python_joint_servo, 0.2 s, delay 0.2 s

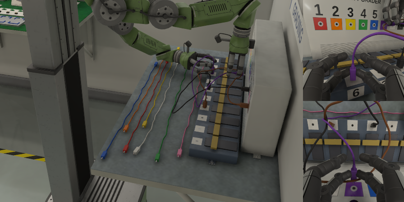R joints -29 32 36 27 41 -119 -23, 571 77 169, -3 0 -100, -4 100 0, 22, tips 19 -19 146, 18 19 147, -18 11 145, -18 -10 144. L joints 46 -16 18 54 129 -83 -15, 477 283 72, 95 -32 1, -32 -95 -3, 23, tips 18 20 147, 18 -19 147, -18 -13 147, -18 11 146. Torso joints 834. Base. Camera 535 -1161 816, -19 81 -55, 97 24 2
right.servo_j([-0.504, 0.565, 0.623, 0.474, 0.715, -2.078, -0.398])
right.gripper.move(0.022)
right.move_thumb(0.019, -0.019, 0.146)
right.move_index(0.018, 0.019, 0.147)
right.move_middle(-0.018, 0.011, 0.145)
right.move_ring(-0.018, -0.010, 0.144)
left.servo_j([0.808, -0.276, 0.316, 0.935, 2.250, -1.448, -0.260])
left.gripper.move(0.023)
left.move_thumb(0.018, 0.020, 0.147)
left.move_index(0.018, -0.019, 0.147)
left.move_middle(-0.018, -0.013, 0.147)
left.move_ring(-0.018, 0.011, 0.146)
torso.move(0.834)
base.move(0.000, 0.000, 0.000)

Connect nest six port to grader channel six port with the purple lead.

right.servo_j([-0.495, 0.660, 0.526, 0.443, 0.667, -2.010, -0.445])
right.move_middle(-0.018, -0.038, 0.101)
right.move_ring(-0.018, 0.038, 0.103)
left.servo_j([0.805, -0.274, 0.315, 0.933, 2.253, -1.447, -0.262])
left.gripper.move(0.032)
left.move_thumb(0.018, 0.024, 0.147)
left.move_index(0.018, -0.025, 0.147)
left.move_middle(-0.018, -0.017, 0.146)
left.move_ring(-0.018, 0.015, 0.146)
